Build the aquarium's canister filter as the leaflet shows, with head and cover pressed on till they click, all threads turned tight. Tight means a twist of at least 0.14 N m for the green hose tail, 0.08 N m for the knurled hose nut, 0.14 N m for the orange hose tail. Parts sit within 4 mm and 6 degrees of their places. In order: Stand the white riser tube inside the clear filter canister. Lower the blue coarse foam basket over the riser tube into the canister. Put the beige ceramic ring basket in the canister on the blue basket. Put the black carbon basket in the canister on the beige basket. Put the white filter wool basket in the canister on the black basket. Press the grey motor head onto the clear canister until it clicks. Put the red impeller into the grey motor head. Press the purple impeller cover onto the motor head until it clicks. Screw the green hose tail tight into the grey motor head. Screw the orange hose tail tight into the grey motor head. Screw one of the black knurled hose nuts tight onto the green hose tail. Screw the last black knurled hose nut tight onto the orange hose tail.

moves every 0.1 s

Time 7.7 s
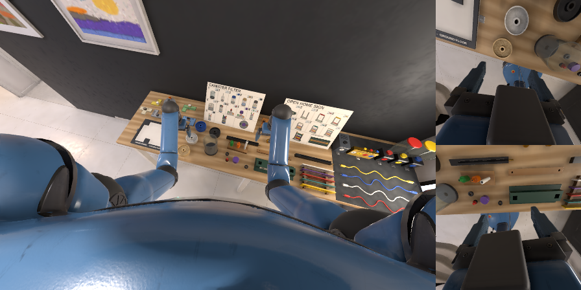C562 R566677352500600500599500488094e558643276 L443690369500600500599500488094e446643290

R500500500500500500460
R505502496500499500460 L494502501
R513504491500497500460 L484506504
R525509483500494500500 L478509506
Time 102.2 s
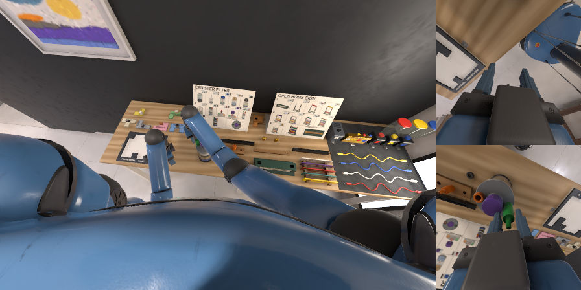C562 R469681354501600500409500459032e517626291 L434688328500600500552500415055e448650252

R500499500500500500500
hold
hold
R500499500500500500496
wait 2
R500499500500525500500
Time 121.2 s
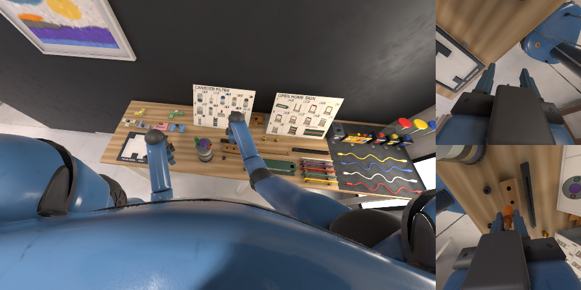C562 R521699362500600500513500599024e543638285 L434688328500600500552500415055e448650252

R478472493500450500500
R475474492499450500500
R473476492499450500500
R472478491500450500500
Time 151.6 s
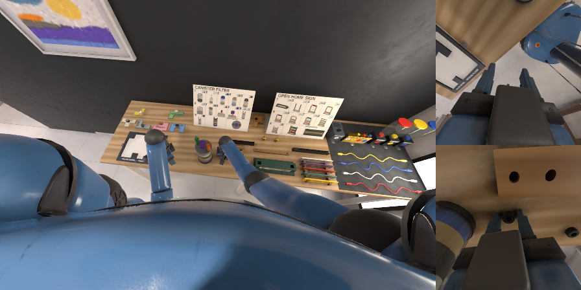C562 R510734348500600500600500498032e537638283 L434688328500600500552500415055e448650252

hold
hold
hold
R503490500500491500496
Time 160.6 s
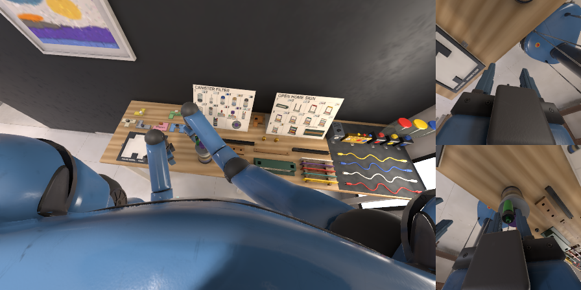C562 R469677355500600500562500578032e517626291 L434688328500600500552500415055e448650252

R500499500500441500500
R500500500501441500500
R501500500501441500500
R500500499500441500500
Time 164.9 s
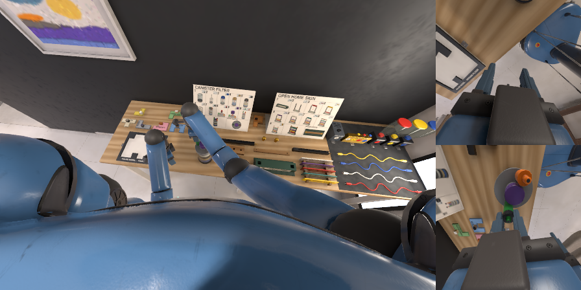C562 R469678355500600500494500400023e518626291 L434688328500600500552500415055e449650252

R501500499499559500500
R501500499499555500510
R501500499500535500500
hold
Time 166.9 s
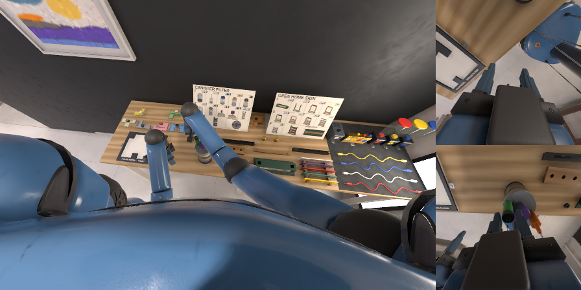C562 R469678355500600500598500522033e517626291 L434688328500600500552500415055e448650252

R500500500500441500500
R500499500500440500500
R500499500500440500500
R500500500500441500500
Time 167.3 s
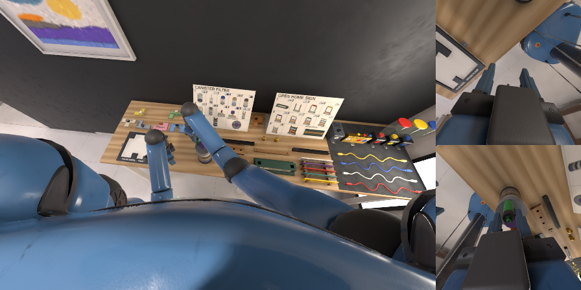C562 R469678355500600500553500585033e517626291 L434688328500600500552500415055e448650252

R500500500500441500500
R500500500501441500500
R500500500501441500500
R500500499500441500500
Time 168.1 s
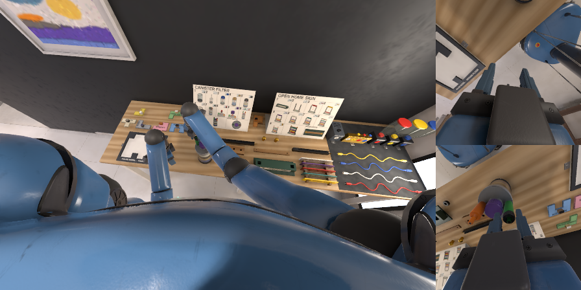C562 R469678355500600500403500522033e517625291 L434688328500600500552500415055e448650252

R501500500500441500500
R501500500500445500488
R500500499500466500500
R500499499500488500500
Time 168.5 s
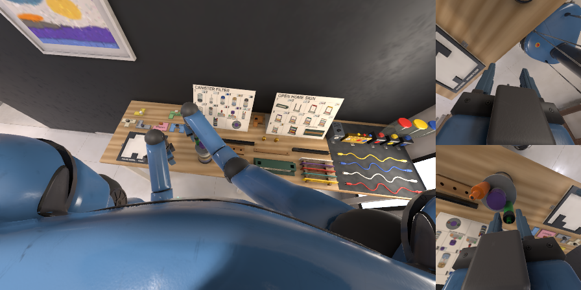C562 R469678355500600500408500460027e517625292 L434688328500600500552500415055e448650252

hold
R500500500
hold
R500500500500500500495
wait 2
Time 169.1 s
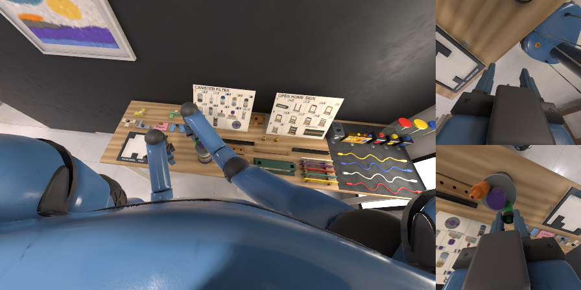C562 R469678355500600500409500460024e517625292 L434688328500600500552500415055e448650252

R500500500501525500500
R500500500501550500500
R501500500500558500500
R501500500500559500500
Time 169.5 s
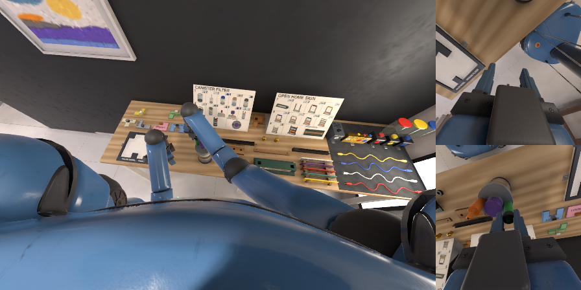C562 R469678355500600500401500517024e517626291 L434688328500600500552500415055e449650252

R501500500500559500500
R501500500500559500500
R501500500500559500500
R501500500500559500500
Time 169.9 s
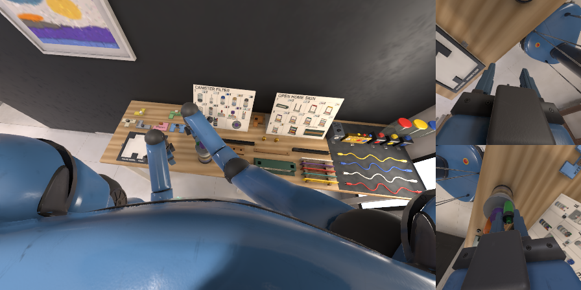C562 R469678355499600500462500592024e518626291 L434688328500600500552500415055e449650252

R501500500500560500500
R501500500500560499500
R501500499499559499500
R501500499500559500500
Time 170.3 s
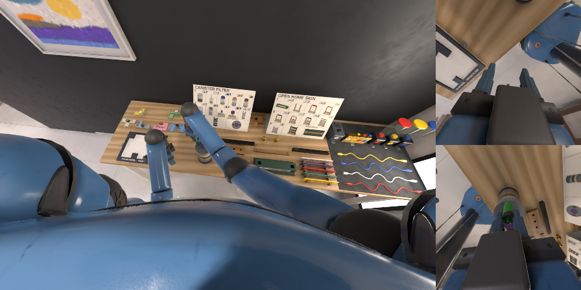C562 R469678355500600500549500587024e518625291 L434688328500600500552500415055e449650252

R501500499500559500500
R501500499499559500500
R501500499499559500500
R500500499500559500500
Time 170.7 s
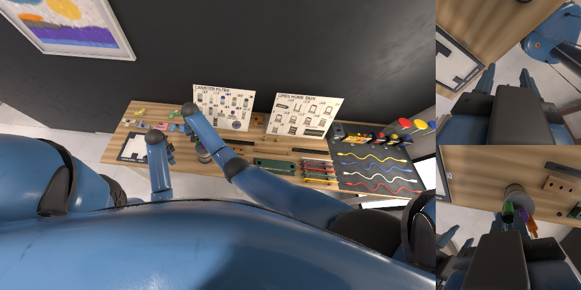C562 R469678355500600500599500517024e518626291 L434688328500600500552500415055e448650252

R500500499500559500500
R500500499499559500500
R500500499499559500500
R500500499500559500500
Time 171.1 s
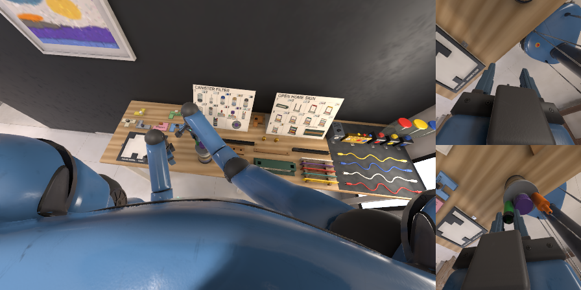C562 R469678355500600500575500433024e517625291 L434688328500600500552500415055e448650252

R500500498500559500500
R500500498500560500500
R500500499500559500500
R500500499499559500500
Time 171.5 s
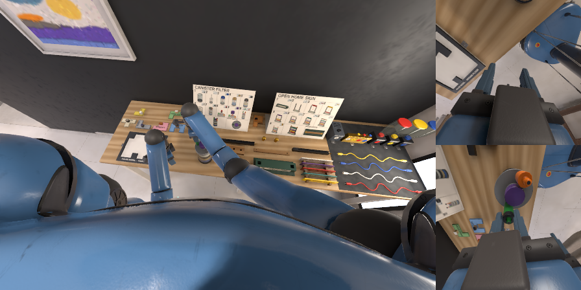C562 R469678355500600501506501400024e518626291 L434688328500600500552500415055e448650252

R500500499499559500500
R500500499500555500510
R500499499500535500508
hold
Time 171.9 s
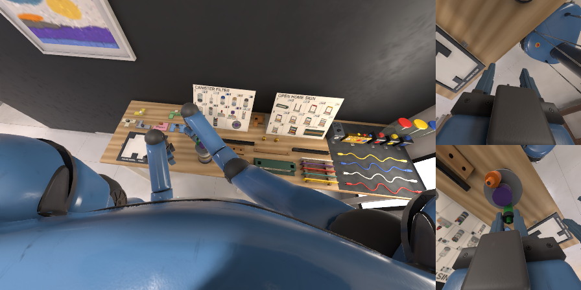C562 R469678355500600500436500423024e518626291 L434688328500600500552500415055e448650252

hold
hold
hold
R500500500500497500500
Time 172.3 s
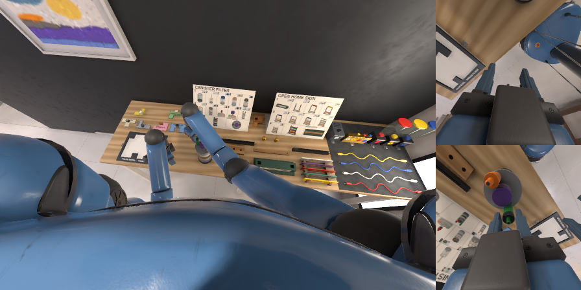C562 R469678355500600500436500423032e518626291 L434688328500600500552500415055e448650252

R500500500500479500500
R500499500500459500500
R500499500500451500500
R500499500500450500500
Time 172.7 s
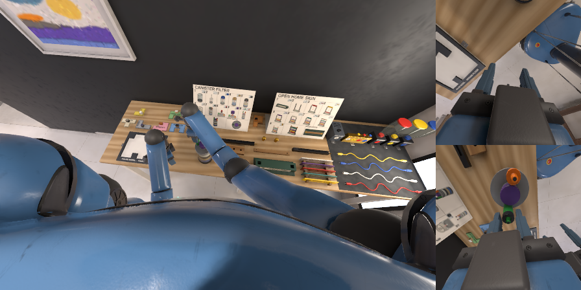C562 R469678355500600500490500400032e517626291 L434688328500600500552500415055e448650252

R500499500500450500500
R500500500500449500500
R500500500500449500500
R500500500500450500500
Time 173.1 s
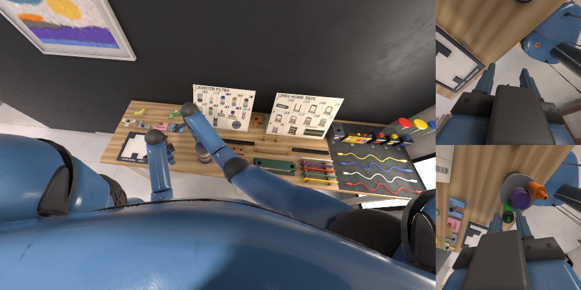C562 R469678355500600500562500422032e517626291 L434688328500600500552500415055e448650252

R500500500500450500500
R500500499500453500488
R500499499500470500500
hold
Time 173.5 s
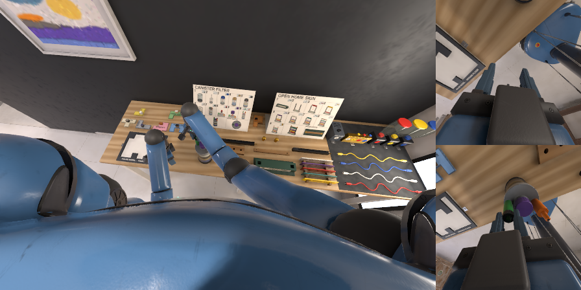C562 R469678355500600500594500466023e517626291 L434688328500600500552500415055e448650252

hold
R501500500500504500500
R501501500500521500496
R501501500500540500500
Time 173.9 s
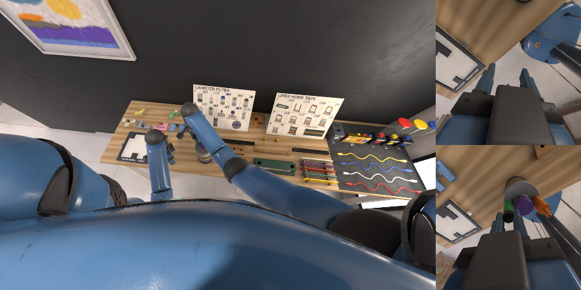C562 R469678355500600500584500446023e518626291 L434688328500600500552500415055e449650252

R501502499500549500500
R501503499500551500500
R501504499500551500500
R501504499500551500500
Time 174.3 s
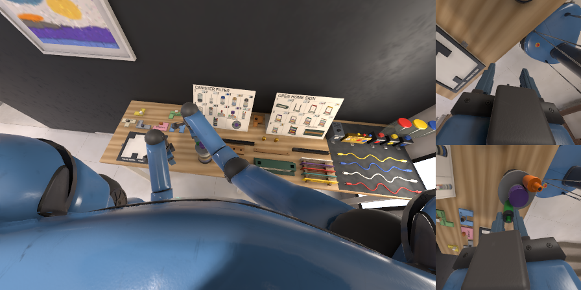C562 R469678355500600500523501403023e517626292 L434688328500600500552500415055e448650252

R501505499499551500500
R501505499499551500500
R501506499500551500500
R501507499500547500500
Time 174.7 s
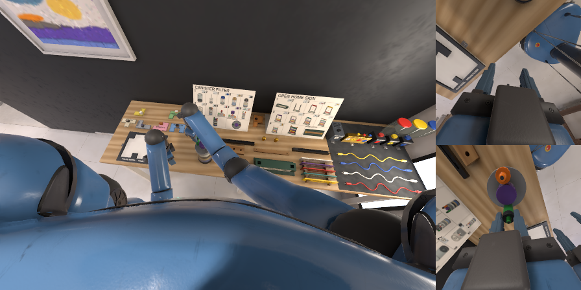C562 R469678356499600501451500413025e517625292 L434688328500600500552500415055e448650252

R501506498499530500500
R501505498499512499500
R501504499499503499494
hold
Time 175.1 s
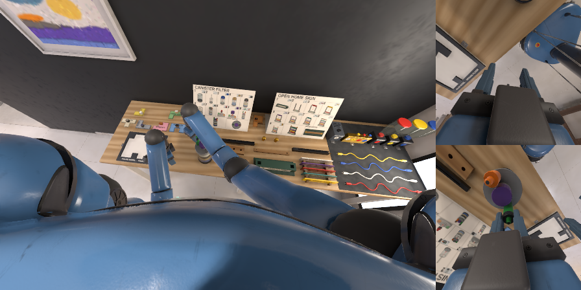C562 R469679355500600500436500423024e517625292 L434688328500600500552500415055e448650252

hold
hold
hold
hold
R500500500500500500500
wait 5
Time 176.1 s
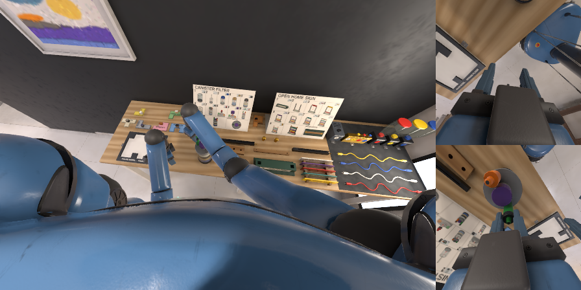C562 R469679355500600500436500423024e517625292 L434688328500600500552500415055e448650252

hold
hold
R500500500500500500510
R500500500500500500508
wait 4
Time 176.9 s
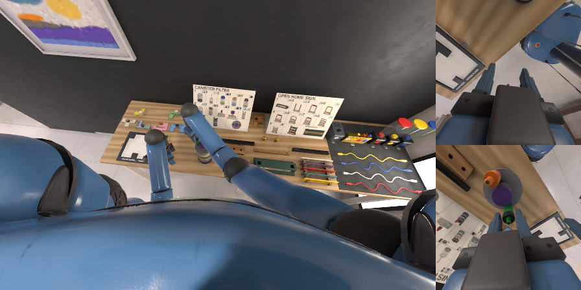C562 R469679355500600500436500423032e517625291 L434688328500600500552500415055e448650252

R500499500500495500500
R500497499500474500500
R500497499500453500500
R500498499500444500500
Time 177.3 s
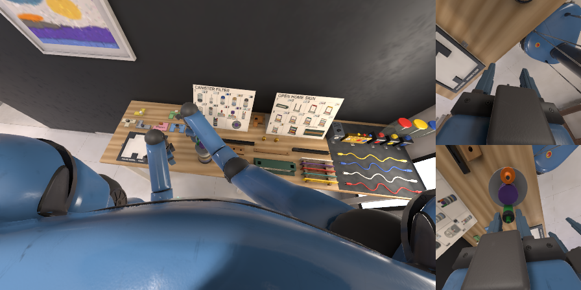C562 R469678355500600500479500402032e517625291 L434688328500600500552500415055e448650252

R500499500500448500489
R500500500500469500500
R500500500500489500500
hold
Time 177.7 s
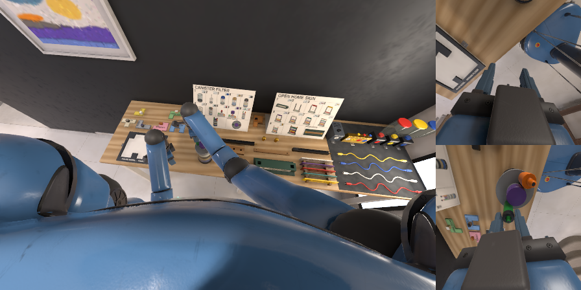C562 R469678355500600500518500402027e517625291 L434688328500600500552500415055e448650252

hold
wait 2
R500502499500501500495
R500504499500506500500
R500505499500527500500
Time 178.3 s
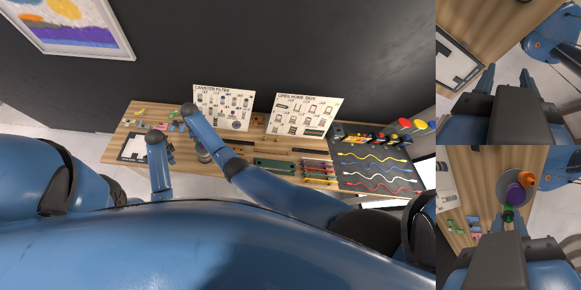C562 R469678355500600501509501400024e517625292 L434688328500600500552500415055e448650252

R501506499499548500500
R501505499499557500500
R501505499500552500500
R501504499500532500500
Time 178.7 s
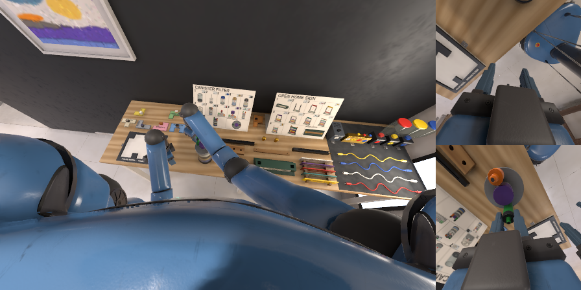C562 R469679355500600501440500420025e517625291 L434688328500600500552500415055e448650252

hold
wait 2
R500501499
R500499499499501500510
R500499500499501500508
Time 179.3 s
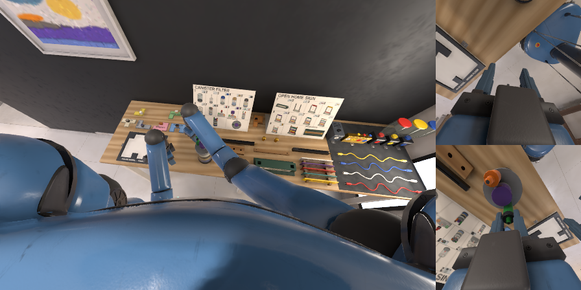C562 R469679355500600500436500423024e517625291 L434688328500600500552500415055e448650252

R500499500500501500500
hold
R500498499
R500488500
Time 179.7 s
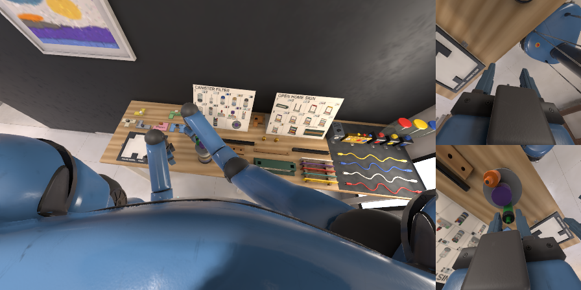C562 R469678355500600500436500423032e517625292 L434688328500600500552500415055e448650252

R501477500500498500506
R508471501500490500500
R518471501500480499500
R536481499500469499500
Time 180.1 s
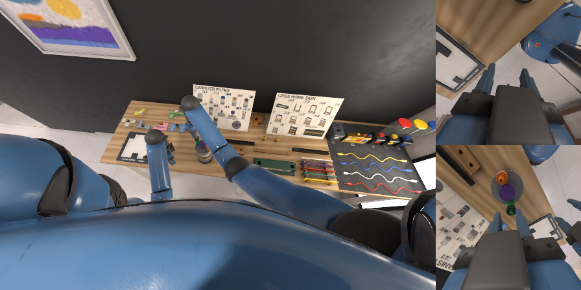C562 R473667356500600500448500414037e519626292 L434688328500600500552500415055e449650252

R551495497500461500500
R557511493499457500500
R556524489499456500500
R552533485500455499500
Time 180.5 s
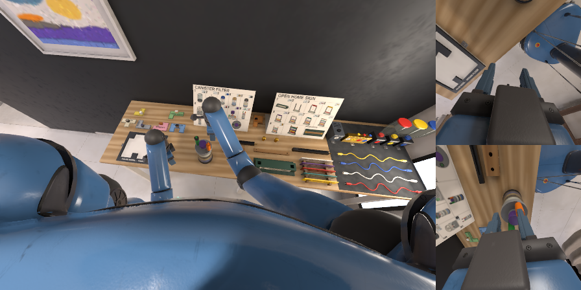C562 R496670353499600500508500400038e532635285 L434688328500600500552500415055e448650252

R548538482500455499500
R543541480500455499500
R540543480500455500500
R539545479500455500500
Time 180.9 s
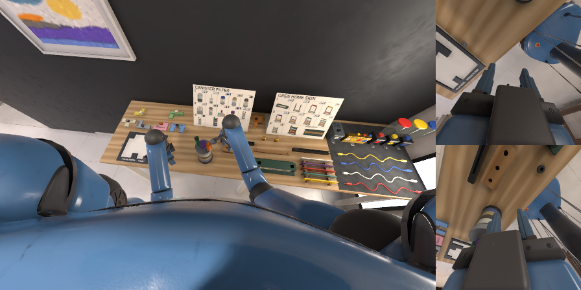C562 R516688345500600500569500428038e544644271 L434688328500600500552500415055e449650252

R539546478500455500500
R538546478500455499500
R537545479500455499500
R537544480500455500500
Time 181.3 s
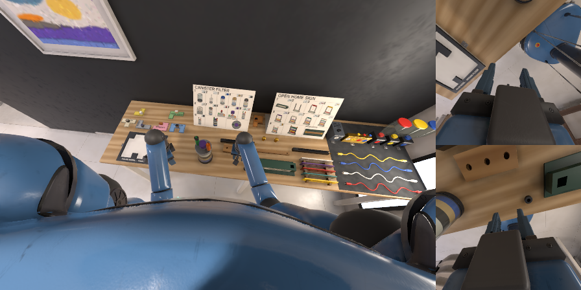C562 R532708335500600500599500488038e551648258 L434688328500600500552500415055e448650252

R535542481500458500500
R528533485501467500500
R520522490501477500500
R510510496500488499500
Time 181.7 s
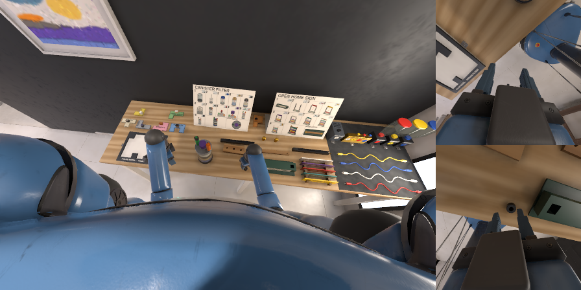C562 R545723329499600500593501537038e554650251 L434688328500600500552500415055e448650252

R503502499500496499500
hold
hold
R500511500
